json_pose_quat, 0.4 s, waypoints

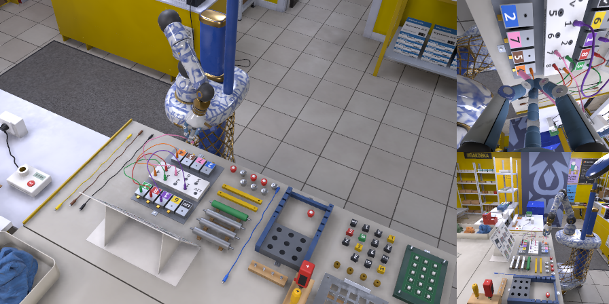R 366 196 1017, 18 -20 -96, 81 -53 26, 0, tips 0 -5 148, 6 4 149, -6 5 148. Base. Camera 1516 963 2382, -62 -31 -72, -49 87 4
{"arm": {"position": [0.366, 0.196, 1.017], "rotation": [0.130, 0.873, 0.468, 0.033], "gripper": 0.000, "thumb": [0.000, -0.005, 0.148], "index": [0.006, 0.004, 0.149], "middle": [-0.006, 0.005, 0.148]}, "base": [0.000, 0.000, 0.000]}

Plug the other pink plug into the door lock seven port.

{"arm": {"position": [0.375, 0.244, 0.969], "rotation": [0.303, 0.904, 0.280, 0.112], "gripper": 0.007, "thumb": [0.000, 0.010, 0.140], "index": [-0.011, -0.007, 0.137], "middle": [0.011, -0.007, 0.136]}}
